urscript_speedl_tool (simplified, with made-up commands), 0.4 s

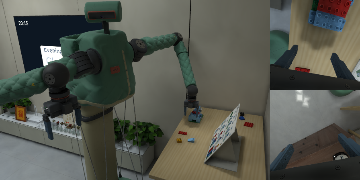R -275 433 759, 0 100 0, 65 0 76, 110. L 420 873 1694, 0 100 0, 90 0 -44, 82. Base. Camera 970, -1 35 94, 100 4 0

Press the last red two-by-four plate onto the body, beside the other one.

right: speedl(in_tool([0.001, 0.000, 0.000, 0.00, 0.00, 0.00]), a=5)
right: rq_move(0)
left: speedl(in_tool([-0.234, -0.036, 0.053, 0.00, 0.01, -0.03]), a=5)
left: rq_move(65)
set_base([0.000, 0.000, 0.000])
